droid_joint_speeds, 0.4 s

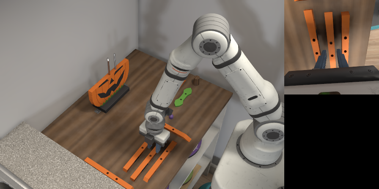R joints -18 33 131 0 17 -65, 427 122 45, -1 0 -100, -99 11 1, 28. Torso joints 506. Base. Camera 106 820 1168, 32 -60 -73, -88 -48 0

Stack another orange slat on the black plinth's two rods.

[0.00, 0.15, 0.00, 0.01, -0.17, -0.01, 0.75, 0.000, 0.000, 0.000, 0.000]
